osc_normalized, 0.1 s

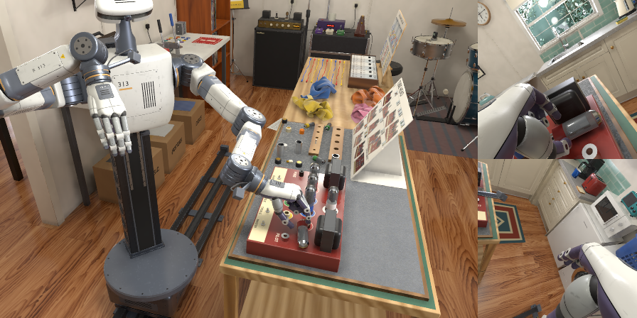R 524 -167 337, 0 0 -100, 100 0 0, 96, tips 15 -12 123, 21 106 124, 4 106 125, -13 107 122, -28 104 102. L 783 218 105, 40 27 -87, -54 -70 -47, 19, tips 15 -23 124, 15 -70 126, 6 -44 75, -10 -40 66, -22 -39 59. Base. Camera 1399 -341 788, -74 44 -51, 50 86 2

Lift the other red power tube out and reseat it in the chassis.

[0.000, 0.000, 0.000, 0.000, 0.000, 0.000, -1.00, 0.000, 0.000, 0.000, 0.000, 0.000, 0.000, 0.000, 0.000, 0.000, 0.000, 0.000, 0.000, 0.000, 0.000, 0.000, 0.006, 0.003, -0.011, 0.000, 0.000, 0.000, 0.62, 0.000, 0.000, 0.000, 0.000, 0.000, 0.000, 0.000, 0.000, 0.000, 0.000, 0.000, 0.000, 0.000, 0.000, 0.000, 0.000, 0.000, 0.000]
